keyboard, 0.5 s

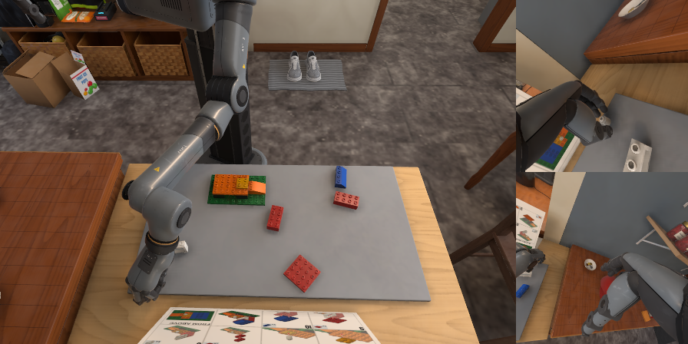R -420 267 480, 0 100 0, -45 0 -90, 96, tips 17 -13 122, 29 106 123, 6 107 125, -18 107 121. L -250 709 198, 0 100 -1, 54 1 84, 26, tips 17 -25 123, 25 -68 124, 6 -68 124, -13 -40 67. Base. Camera 743, -1 81 58, 100 2 0

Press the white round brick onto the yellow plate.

L> x14 thumb 0 -6 0 index 0 8 0 middle 0 8 0
